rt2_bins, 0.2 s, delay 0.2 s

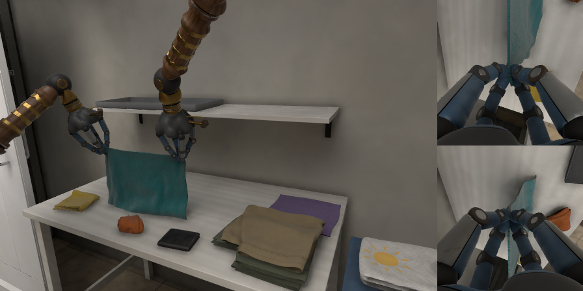R 666 -237 253, 32 13 -94, -76 63 -17, 4, tips 0 -13 180, 10 2 181, 0 11 183, -11 -4 181. L 629 122 252, 35 -20 -92, -65 -76 -8, 2, tips 0 10 180, 12 -4 180, 1 -12 180, -11 3 182. Base. Camera -153 -836 545, 85 46 -25, 47 -88 -3

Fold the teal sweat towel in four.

0 137 129 120 127 128 127 255 128 128 128 128 128 128 128 128 128 128 128 128 137 129 120 130 126 128 255 128 128 128 128 128 128 128 128 128 128 128 128 128 128 128
